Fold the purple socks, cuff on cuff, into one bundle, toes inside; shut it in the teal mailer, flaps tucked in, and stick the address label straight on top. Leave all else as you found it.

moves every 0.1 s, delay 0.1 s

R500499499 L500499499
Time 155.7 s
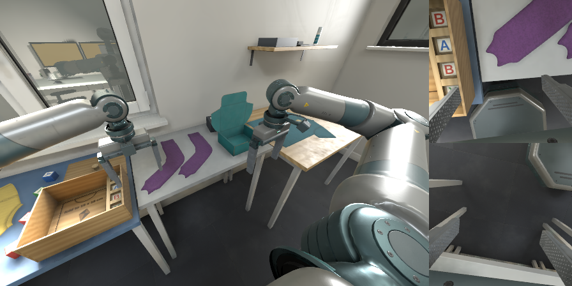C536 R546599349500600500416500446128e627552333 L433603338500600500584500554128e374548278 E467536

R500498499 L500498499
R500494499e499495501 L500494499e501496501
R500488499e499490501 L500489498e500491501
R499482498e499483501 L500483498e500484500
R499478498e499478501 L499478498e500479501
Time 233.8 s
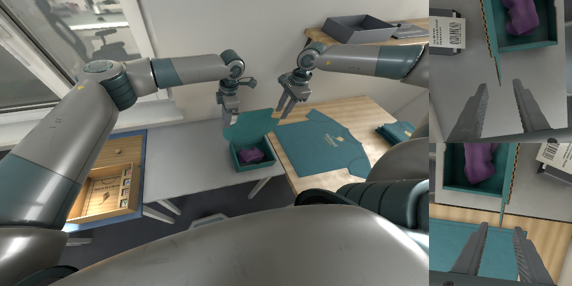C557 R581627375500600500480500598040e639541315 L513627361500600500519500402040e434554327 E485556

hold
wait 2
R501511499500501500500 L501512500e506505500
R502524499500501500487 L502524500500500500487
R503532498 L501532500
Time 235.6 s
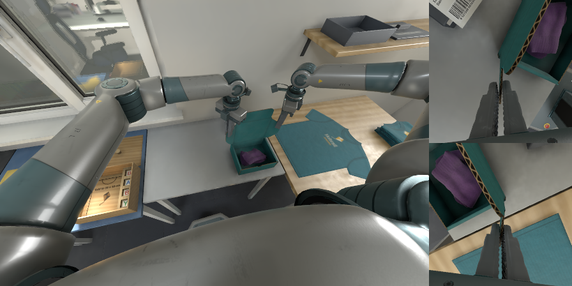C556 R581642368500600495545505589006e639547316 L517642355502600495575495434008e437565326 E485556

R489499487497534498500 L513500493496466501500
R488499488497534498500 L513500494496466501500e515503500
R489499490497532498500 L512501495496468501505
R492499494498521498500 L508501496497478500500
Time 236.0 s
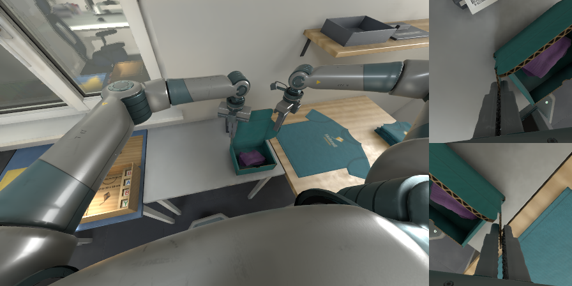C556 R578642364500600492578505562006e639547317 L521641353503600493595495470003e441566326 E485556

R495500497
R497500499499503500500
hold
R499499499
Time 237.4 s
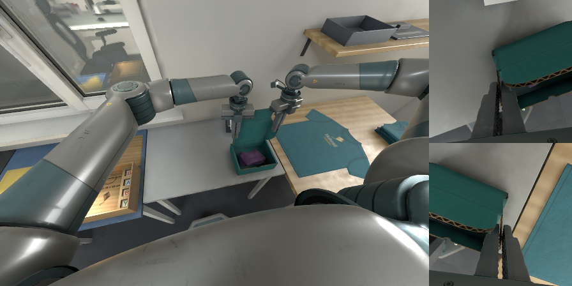C556 R575641362500599488593504536006e637546319 L525641352504599490600496501006e444566325 E485556

R490498496498522498500 L508498500497478501500
R492499497498515498500 L506499499498484501500
R495499498499509499500 L503499499
hold
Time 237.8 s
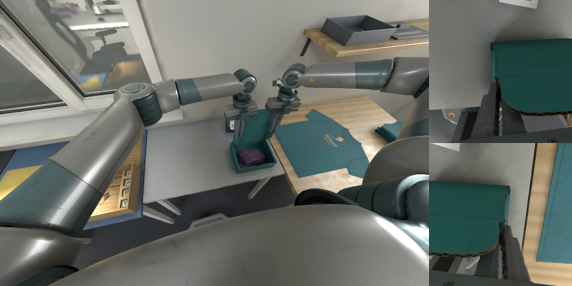C557 R571641361499599486600502508006e635547320 L528641353505599487595499530006e448567325 E485556

hold
hold
hold
R500499499500500500497 L499499498501500499497
R500499498
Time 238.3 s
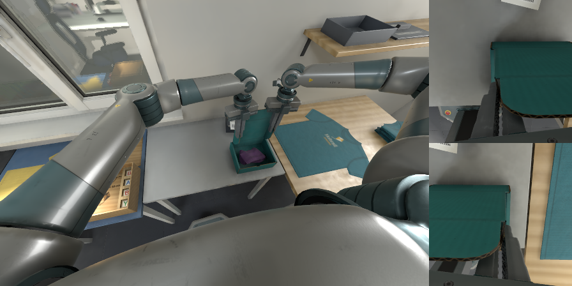C557 R571641361499599486600501505006e635547321 L529641353505599487595499533006e448568325 E485556

R500500496501500501500 L499500496
R501502489504500503500 L501502490505499499500
R502506482507500505500 L503505483509499499500e490499501
R504508476510500506507 L505508477511500498507
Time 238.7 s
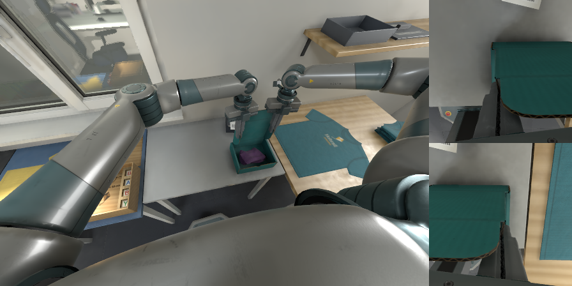C557 R571641360499599488600501505002e636547320 L529642351505599488595499533002e448568325 E485556

R504510474510500507500 L505510475512500497500
R504513474510500508500 L505512475513500496500
R503515475510500508507 L504515476513500497507
R504519475509500508500 L504518476512501497500
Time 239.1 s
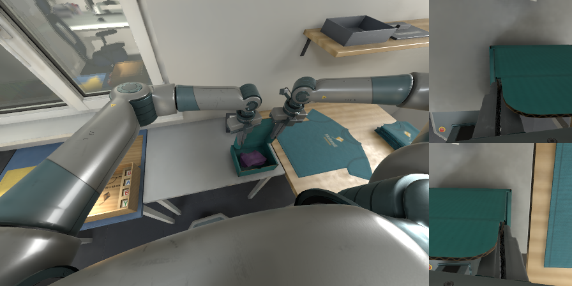C556 R572645353494600502600506506004e644550309 L531645344505600504595494532004e444567326 E485556

R504521476509499507507 L504521477511501497507
R504523478509499507500 L503523479511501497500
R504525481509499507507 L503525482511501498500e503514497
R504526482509498506500 L502526483511502499507
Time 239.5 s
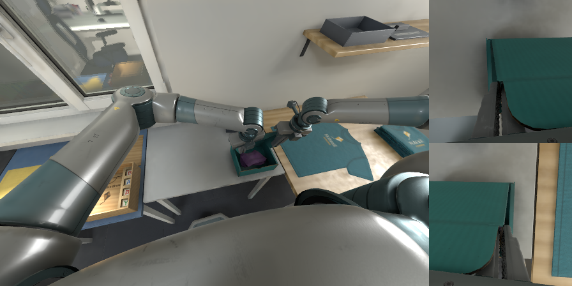C556 R574651346487598517599512508005e652553297 L532651337506598520595488529005e445570326 E485556

R504526483510498504500 L501526485511502500500
R504524485509497501500 L500524487509503502500
R504521488507497498500 L498521490507503505500
R505516492505496493500 L496515494504504509500e518512495
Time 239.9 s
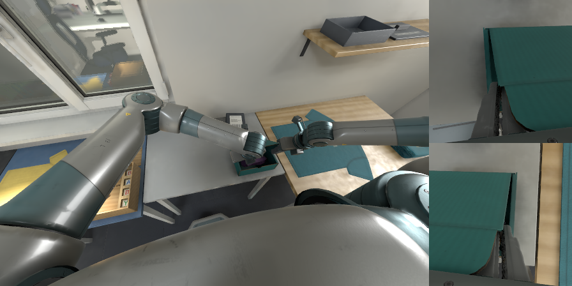C556 R575659340482593531598514513005e655555289 L533659331506594534596485525005e449575325 E485556

R505510496503496489500 L494510496501504512500e518514494
R505507498502497487500 L494506498499504512507e516514494
R504504499501497489500 L495504498498503511500e516512494
R502503499500498492507 L496502499498502508507e510507496
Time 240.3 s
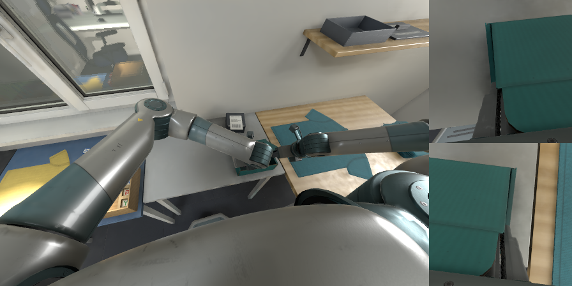C556 R576662338490592537598503518003e653557292 L532662329495593538598497520003e455578322 E485556

hold
hold
R499501498
hold
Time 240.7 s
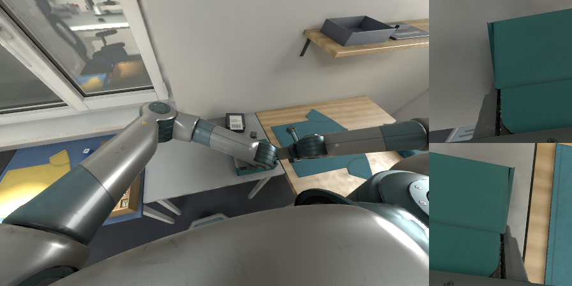C556 R577663338495592539598497520003e652558295 L531663329490592537598503518003e457580321 E485556

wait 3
L500501499499500500510
L500500498498500499507
L500499497497499498500
L501495490496500493505
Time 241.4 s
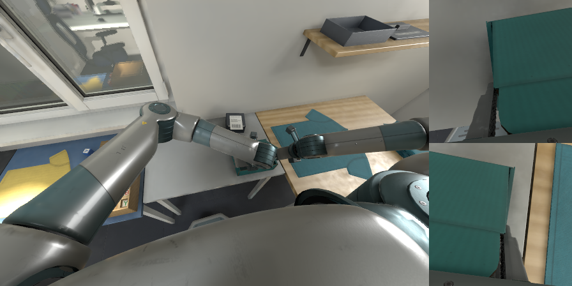C556 R577663338495592538598497520003e651558295 L531663329491593536598503518009e457580321 E485556

L502492483494501489500
L498489476492501484500
L493488473490501482500
L481491475488501482500
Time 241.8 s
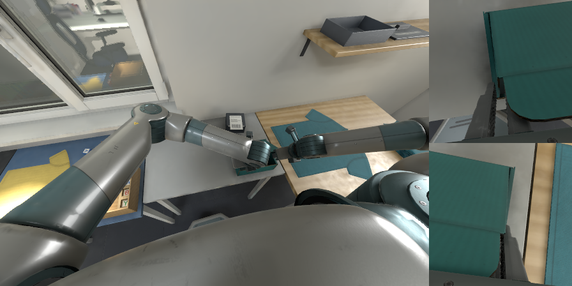C556 R577663338495592538598497520003e651558295 L532661324502595530598492518014e449582322 E485556

L473493481488500483507e431511494
L478493489487497479500e427516487
L491491493486494473503e428524478
L500489496483491468500
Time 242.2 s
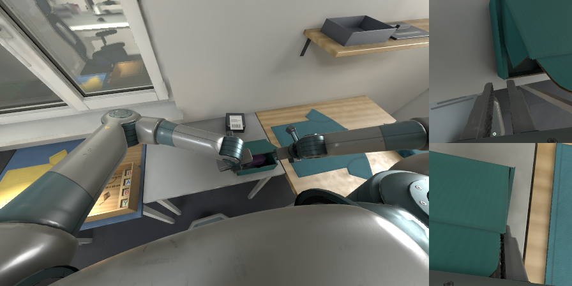C556 R577663338495592538598497520003e652558295 L525658317524596516594473520021e425587320 E485556

L503486498482490464503
L503484499482489463500
L503482500482488462504
L502481500482488462500
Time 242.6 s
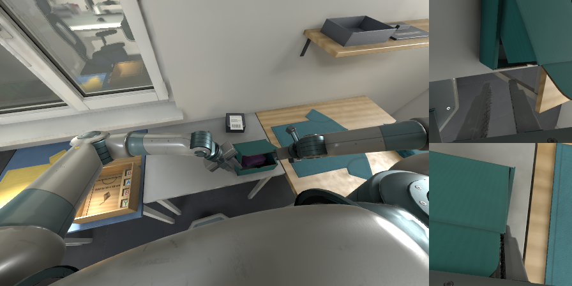C556 R577663338495592538598497520003e652558295 L526654316560580501573445540027e401600307 E485556

L501480502482488461504
L500480503482488462500
L499481504483488463504
L499482504483489465500
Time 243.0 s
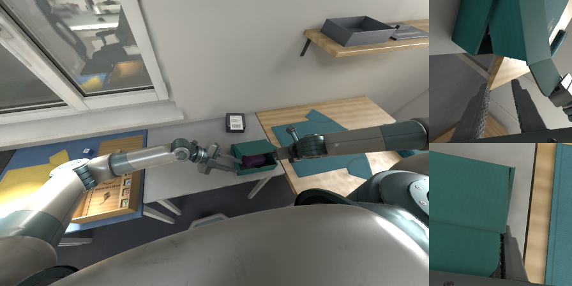C556 R577663338495592538598497520003e652558295 L526647317589545497536431563035e387613289 E485556

L498482504484489466503
L497482504485490468500e528561430
L497484503487491472503
L504486503491493479500
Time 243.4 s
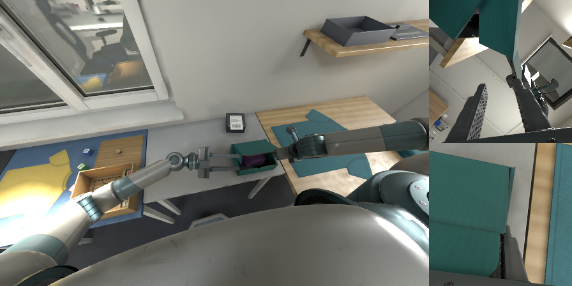C556 R577663338495592538598497520003e652558295 L526641319600506505500438579042e390633265 E485556

L516489503495496487500
L518493502
L513496501
L504498499499500499500
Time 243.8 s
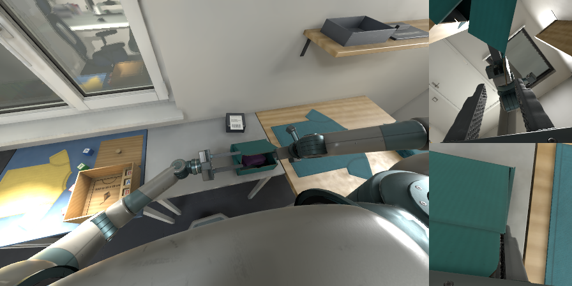C556 R577663338495592538598497520003e652558295 L529637320599488511484447583045e400643256 E485556

hold
hold
L501498500501500500500
L507493503502502500500
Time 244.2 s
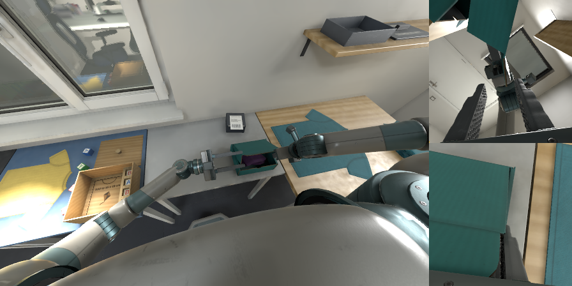C556 R577663338495592538598497520003e652558295 L530637320598487512483448584045e401643256 E485556

L515488506504503501497
L523487507
L528490505502501501497
L528494502
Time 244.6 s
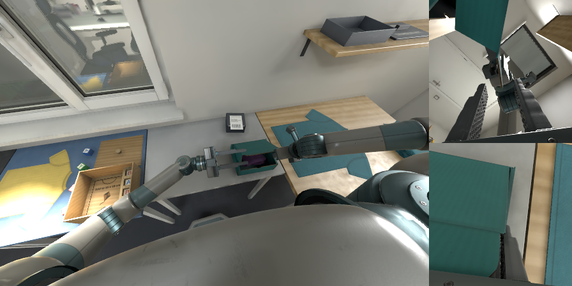C556 R577663338495592538598497520003e652558295 L535634322599487509486445582042e404642261 E485556

R500501499499500499510 L525495501500500500497
R500501499498500500507 L515497500
R501500497497500501503 L507498500500500500497
R502496491494500504500
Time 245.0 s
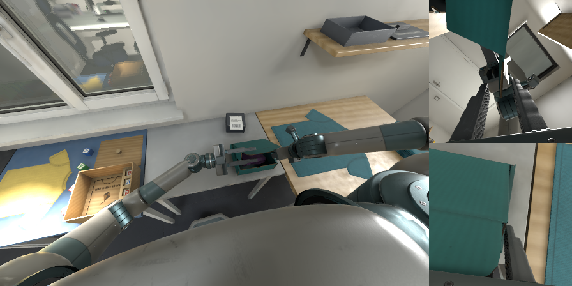C556 R577663338495593538598497520009e652558295 L544632323599487508486445582036e410643265 E485556

R503491484490500507500 L499499499500500500497
R507487478486499511500 L499499498
R512486478484499512500 L499499498500500500497
R522488490485498510500
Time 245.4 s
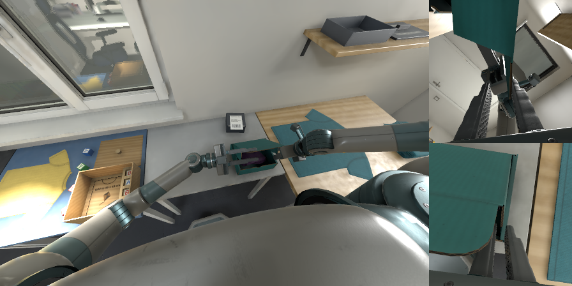C556 R579661333488595527598507520014e656555287 L544632323599487508486445582030e410643265 E485556

R529489507487499505506 L499500499500500500497
R521489531490499498500
R506487549492500491500 L499500499500500500497
R494486562493501487500
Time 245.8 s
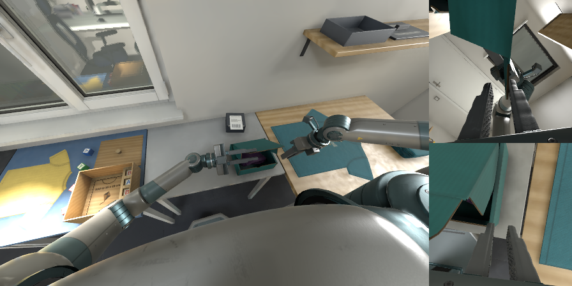C556 R587657335480597511597518519020e658553278 L544632324599487508486445582025e410643266 E485556

R488486566495502486500 L499499499500500500497
R482489564496502488500
R476494560498501491500 L500498498500500500497
R467500553e456502562
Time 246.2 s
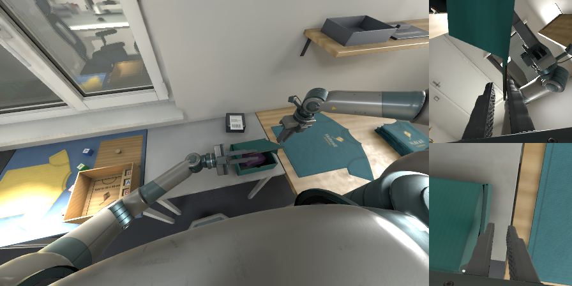C556 R585653357495600504598505517020e648554303 L544632323599487508486445582019e410643265 E485556

R459506545500500497505e456503555 L500499499500500500497
R451510528e459505547 L499499499e501499502
R445513510501500499528e462508539 L499500499500500500497e500500503
R443514495e465510532 L499499498e500501503
